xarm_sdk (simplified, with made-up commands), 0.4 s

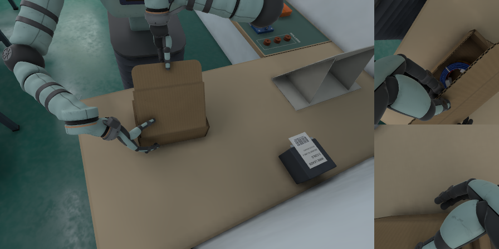R 548 -63 93, -28 93 -22, 60 -1 -80, 74, tips 13 -4 105, 18 82 105, 4 83 105. L 410 7 228, 82 0 -57, 57 1 82, 0, tips 12 -32 104, 18 -43 104, 4 -43 105. Base. Camera 819 -87 628, -46 22 -86, 26 96 10
right.set_servo_cartesian([548.0, -63.3, 93.3, -105.5, -34.1, 25.6])
right.set_gripper_position(780)
right.move_thumb(13.1, -3.9, 105.1)
right.move_index(17.5, 82.2, 105.5)
right.move_middle(3.7, 83.0, 105.3)
left.set_servo_cartesian([409.5, 6.8, 227.6, 124.6, 0.4, 90.5])
left.set_gripper_position(0)
left.move_thumb(12.1, -32.2, 103.7)
left.move_index(17.9, -42.8, 104.4)
left.move_middle(3.5, -43.5, 104.6)
base.move(0.0, 0.0, 0.0)

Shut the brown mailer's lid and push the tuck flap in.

right.set_servo_cartesian([541.1, -60.5, 92.8, -105.7, -34.6, 26.2])
right.move_thumb(13.1, -3.8, 105.1)
right.move_index(17.5, 82.4, 105.4)
right.move_middle(3.7, 83.6, 104.7)
left.set_servo_cartesian([395.5, 6.9, 203.3, 102.3, 0.2, 89.5])
left.move_thumb(14.5, -49.4, 96.6)
left.move_index(17.4, -36.6, 101.5)
left.move_middle(3.5, -39.3, 102.5)
base.move(0.0, -0.2, 0.0)
